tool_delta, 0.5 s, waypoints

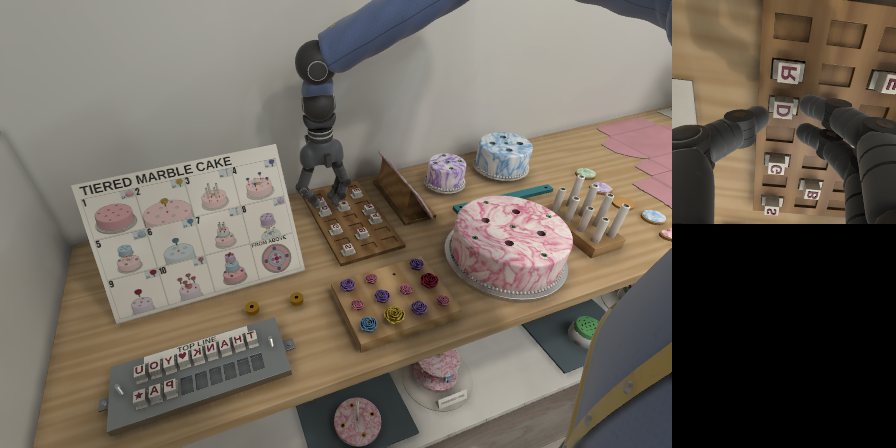R -54 650 901, 0 100 0, 92 0 40, 27, tips 0 -26 177, 15 24 178, -15 24 179. Camera 1563, -2 64 77, 100 3 0

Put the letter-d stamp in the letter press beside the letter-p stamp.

R499499523499499500501t500501500i500500500m500500500
